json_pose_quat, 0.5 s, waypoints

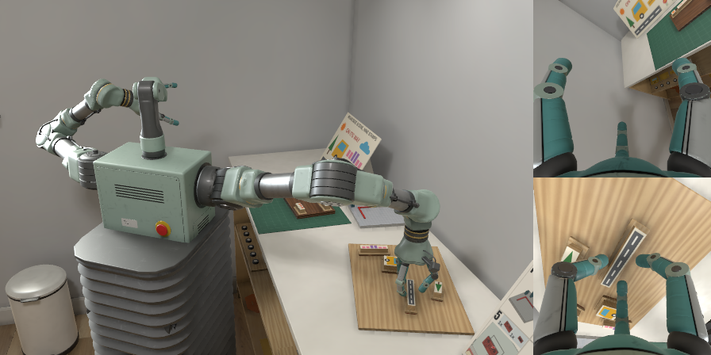R 71 -706 49, 0 0 -100, -10 99 0, 46, tips 0 -31 147, 27 16 146, -27 15 146. L 438 190 365, 77 -52 -37, -64 -64 -43, 142, tips 0 82 147, 71 -41 147, -71 -41 147. Base. Camera -1076 -716 846, 86 31 -40, 33 -94 -1
{"right": {"position": [0.071, -0.706, 0.049], "rotation": [0.000, -0.050, 0.999, 0.001], "gripper": 0.046, "thumb": [0.000, -0.031, 0.147], "index": [0.027, 0.016, 0.146], "middle": [-0.027, 0.015, 0.146]}, "left": {"position": [0.438, 0.190, 0.365], "rotation": [0.032, 0.713, -0.422, 0.559], "gripper": 0.142, "thumb": [0.000, 0.082, 0.147], "index": [0.071, -0.041, 0.147], "middle": [-0.071, -0.041, 0.147]}, "base": [0.000, 0.000, 0.000]}

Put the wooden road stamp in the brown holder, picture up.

{"right": {"position": [0.071, -0.705, 0.035], "rotation": [0.000, -0.051, 0.999, 0.001], "gripper": 0.033, "thumb": [0.000, -0.024, 0.146], "index": [0.020, 0.012, 0.146], "middle": [-0.020, 0.012, 0.146]}, "left": {"position": [0.438, 0.189, 0.365], "rotation": [0.032, 0.713, -0.421, 0.560]}, "base": [0.000, 0.000, 0.001]}
